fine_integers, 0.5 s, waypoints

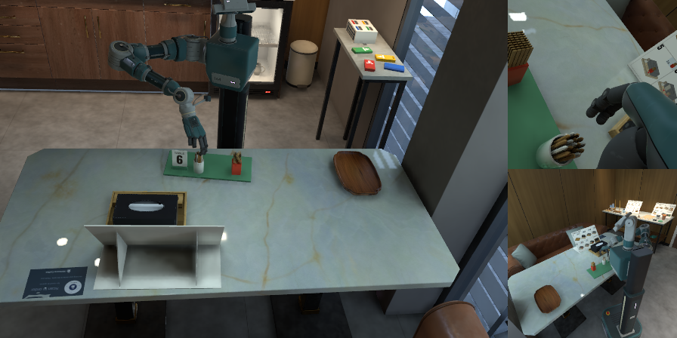R 443 25 899, 0 1 -100, 65 76 1, 64, tips 15 7 124, 24 86 126, 6 86 125, -10 40 66, -21 39 60. Base. Camera 1864 602 2065, -75 -17 -64, -30 95 9
44336,2486,89934,10808,29467,102,6404,1499,701,12448,2386,8618,12566,641,8592,12503,-960,4011,6629,-2136,3917,5966,0,0,0

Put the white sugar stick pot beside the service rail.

44184,2805,82724,10807,29467,100,6431,1502,691,12447,2385,8635,12565,639,8610,12506,-963,4011,6594,-2118,3920,5977,-4,0,0
